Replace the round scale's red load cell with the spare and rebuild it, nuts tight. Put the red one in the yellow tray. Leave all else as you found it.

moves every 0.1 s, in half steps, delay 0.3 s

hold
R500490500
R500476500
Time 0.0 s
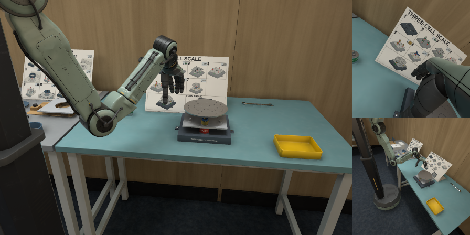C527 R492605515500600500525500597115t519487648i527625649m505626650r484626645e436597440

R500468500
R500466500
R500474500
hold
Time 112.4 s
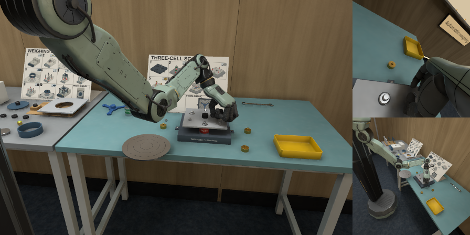C527 R549626494500600500582500443006t523538629i524574631m508552590r487548580e479582435

R471502485t494506498
R479500506t496505499
R487502522t499501500
R501502530t501499500
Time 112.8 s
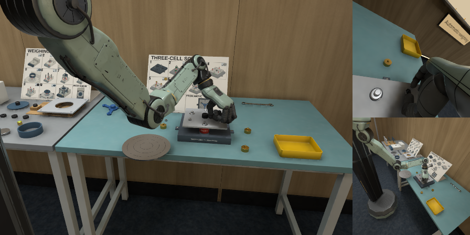C527 R546626491500600500582500443008t524536629i524574631m508552590r487548580e476586431

R513500527
R522498517
R523500504
R508500488
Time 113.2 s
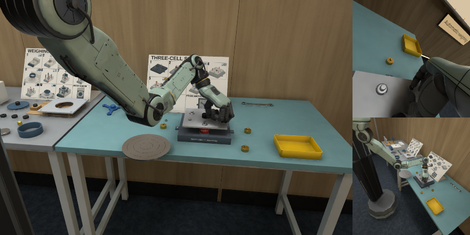C527 R544626494500600500582500443006t522539629i523577631m508552590r487548580e476585433

R492500479
R492500484
hold
R500500500
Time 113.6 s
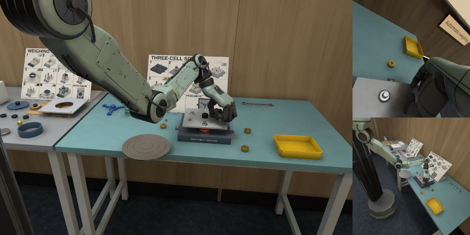C527 R547626494500600500582500443005t522539628i524574631m508552590r487548580e478583435

hold
R500500500500494500500
R500504500499466496500
R500508500498442494500t500501500i500498500
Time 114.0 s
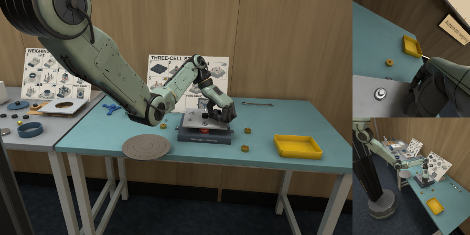C527 R546626493500600500582500443005t522539628i524574631m508552590r487548580e477585433

R500506500499456496500t500500501i501495500
hold
Ri501495500
Ri500495500
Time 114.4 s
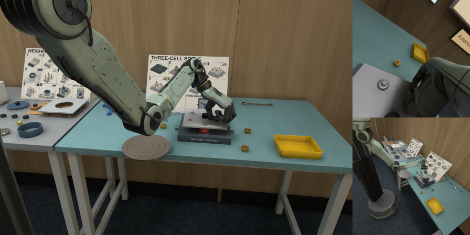C527 R546627493502600499595497468005t522539628i524573630m508552590r487548580e474590428

Rt500501499i500499499
Rt500503498i500498498m500500498r500500498
Rt501504498m500499496r500500496
Rt500504499i500497499
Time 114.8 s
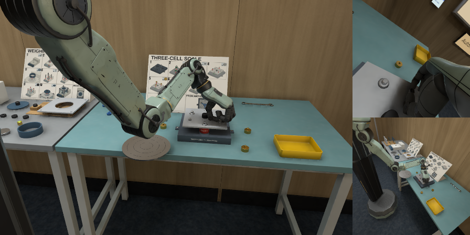C527 R547627493503600499596497471003t522539629i525568631m508552590r487548580e473591426

Rm500500496r500500496
Rm500500496r500500497
Ri501496499m500500496r500500497
R500500500500494500500m500500496r500500497
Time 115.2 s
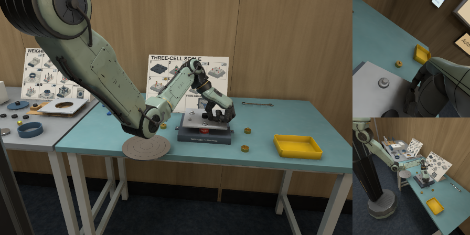C527 R547627493503600499596497470001t522540628i524568630m508552587r487549577e473591426

R500500500500466500500
R502500499500436500500m500500497r500501497
R502500499500424500500
R502502499500424500500m500501498r500501498
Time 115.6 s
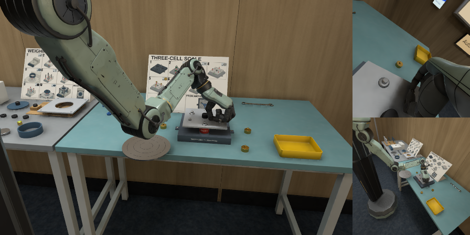C527 R547627493503600499596497472001t522540629i525568631m508552582r487549573e473591425

R502502499500428500500
R502500499502430499500m500501499r500501499
R503500501503430501500
R502502499503430501500
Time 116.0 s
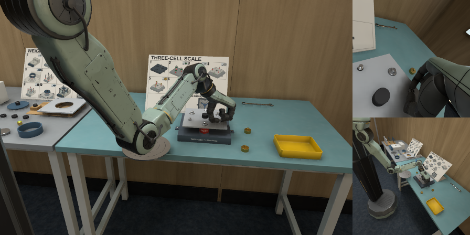C527 R547627493502600500595498531001t522540629i525568631m508553579r487550570e471598414

R502500499502430499500
R503500501500432500500
R503502501501430502500
R502502499501430502500
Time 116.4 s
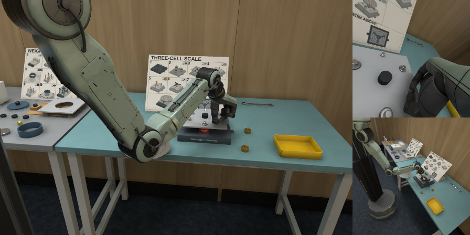C527 R547627494502600502566497575001t522540629i525568631m508553578r487551569e474600408

R502500499501428502500
R501500502501426502500
R501500502501424502500
R502500499501424502500
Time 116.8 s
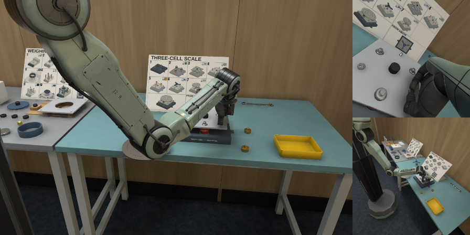C527 R547627494501600502519498598001t522540629i525568631m508553578r487551569e482596408

R500500500501428502500
R500500500499434503500
R500500500498438501500
R500500500500448500500
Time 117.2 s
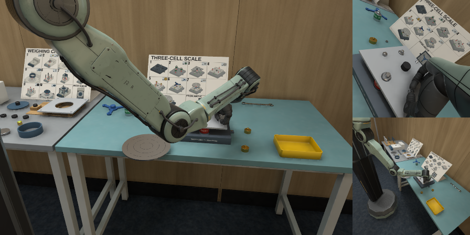C527 R547627495500600503463498593001t522540629i525568631m508553578r487551569e495587414

R502500499500458500500
R502500499498462501500
R502500499498462501500
R502500499500464500500
